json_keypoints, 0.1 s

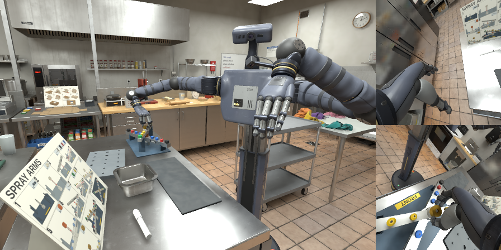R 237 -604 1040, 0 1 -100, 3 100 1, 35, tips 15 22 124, 24 71 125, 6 72 125, -10 40 66, -21 39 59. L 563 237 1248, 0 0 -100, -100 0 0, 96, tips 15 12 123, 21 -106 124, 4 -106 125, -13 -107 122, -28 -104 102. Base. Camera 1100 383 1392, -77 -58 -26, -60 80 1
{"right": {"points": [236.8, -605.1, 1160.0, 236.0, -631.3, 1039.7, 237.7, -576.5, 1040.3], "thumb": [14.9, 21.6, 124.3], "index": [23.7, 71.4, 125.1], "middle": [6.2, 71.5, 124.9], "ring": [-9.8, 40.3, 65.6], "little": [-21.0, 38.9, 59.4]}, "left": {"points": [563.3, 237.1, 1368.3, 505.2, 237.1, 1248.4, 621.2, 237.2, 1248.2], "thumb": [15.1, 12.0, 123.1], "index": [21.1, -105.7, 124.2], "middle": [4.0, -106.2, 125.3], "ring": [-12.5, -106.9, 121.5], "little": [-28.1, -104.4, 102.2]}, "base": [0.0, 0.0, 0.000]}

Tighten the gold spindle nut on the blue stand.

{"right": {"points": [236.1, -606.1, 1160.0, 234.8, -629.2, 1039.8, 237.4, -580.2, 1040.3], "thumb": [14.9, 23.0, 124.3], "index": [23.7, 67.5, 125.1], "middle": [6.2, 67.6, 124.8], "ring": [-9.9, 40.4, 65.2], "little": [-21.3, 39.6, 58.7]}, "left": {"points": [563.0, 237.2, 1368.4, 504.9, 237.1, 1248.5, 620.9, 237.2, 1248.4]}, "base": [-0.2, -0.1, 0.000]}
